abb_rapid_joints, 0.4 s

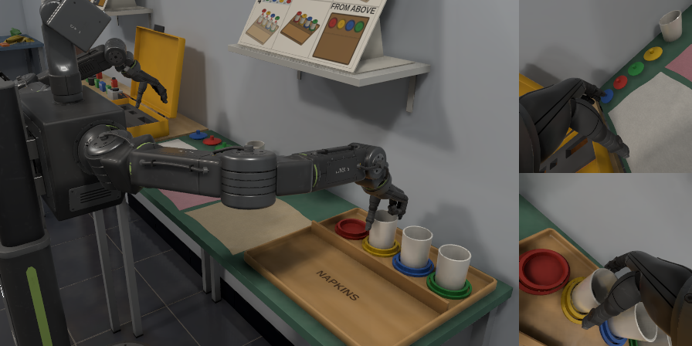R joints 110 70 -119 80 92 -44 11, 584 -468 79, 0 0 -100, 100 0 0, 81, tips 13 -9 104, 20 87 105, 5 87 105, -8 34 55, -18 33 50. L joints 134 98 -112 124 81 -78 27, 415 404 182, 0 0 -100, -100 0 0, 81, tips 13 10 103, 18 -89 104, 3 -90 105, -11 -90 102, -24 -88 86. Torso joints 608. Base. Camera -225 -1116 645, 53 74 -41, 81 -58 0
T_ROB_R: MoveAbsJ [109.9,70.1,-119.5,80.0,92.2,-44.0,10.5], vmax, fine, tool0;
T_ROB_R: g_MoveTo 80.6;
T_ROB_R: Set_thumb [13.0,-8.9,103.7];
T_ROB_R: Set_index [19.8,87.2,104.8];
T_ROB_R: Set_middle [5.2,86.9,105.4];
T_ROB_R: Set_ring [-8.4,33.9,55.3];
T_ROB_R: Set_little [-18.2,32.8,50.1];
T_ROB_L: MoveAbsJ [134.1,98.2,-111.6,123.6,81.0,-78.5,26.6], vmax, fine, tool0;
T_ROB_L: g_MoveTo 80.6;
T_ROB_L: Set_thumb [12.6,10.4,103.3];
T_ROB_L: Set_index [17.7,-89.1,104.2];
T_ROB_L: Set_middle [3.4,-89.5,105.2];
T_ROB_L: Set_ring [-10.5,-90.1,102.1];
T_ROB_L: Set_little [-23.7,-87.9,85.7];
Set_torso [608.2];
Set_base [0.0,0.0,0.0];

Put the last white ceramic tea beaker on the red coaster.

T_ROB_R: MoveAbsJ [113.2,70.0,-117.1,80.1,92.7,-49.5,9.7], vmax, fine, tool0;
T_ROB_R: Set_thumb [13.1,-8.9,103.7];
T_ROB_R: Set_index [19.7,87.6,104.4];
T_ROB_R: Set_middle [5.2,87.1,105.4];
T_ROB_R: Set_ring [-8.4,33.4,55.7];
T_ROB_R: Set_little [-18.1,32.9,49.6];
Set_base [0.0,-0.1,0.0];
